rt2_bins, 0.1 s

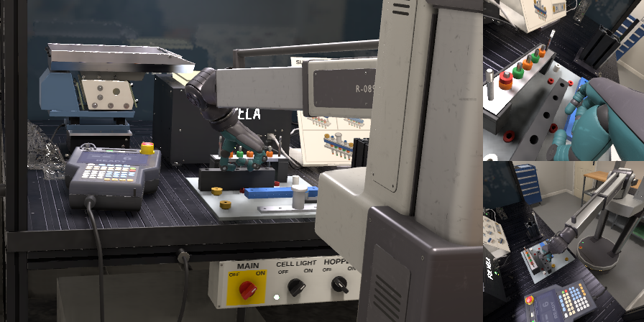R 803 119 55, 16 4 -99, -1 -100 -4, 11, tips 17 27 104, 17 69 105, 6 36 86, -9 32 78, -18 32 70. Base. Camera -886 638 509, 93 -29 -23, -28 -96 6

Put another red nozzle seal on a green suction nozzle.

0 128 127 128 126 131 128 230 128 128 128 128 128 128 129 128 127 128 128 128 128 128 128 128 128 128
